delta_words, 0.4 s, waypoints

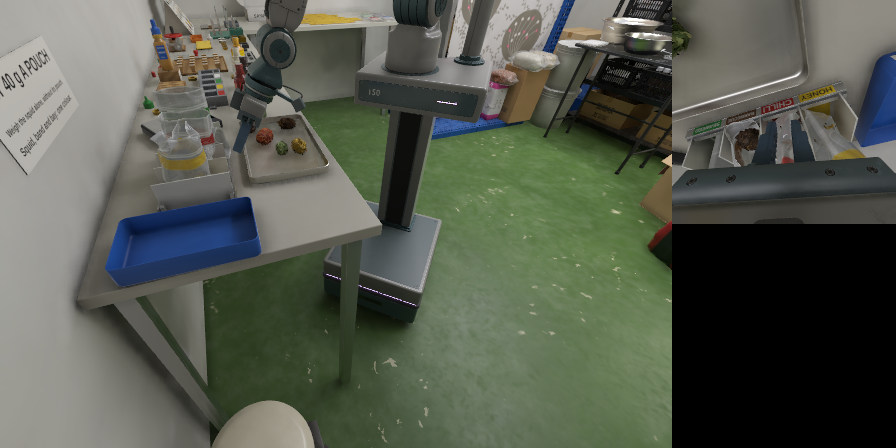R -223 331 653, -47 87 -15, 14 -10 -99, 17. Base. Camera 1236, 0 66 75, 100 0 0

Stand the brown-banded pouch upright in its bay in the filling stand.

R left 7 down 8 away 19 tipnear 18 cw 29 tipleft 6 B500500500
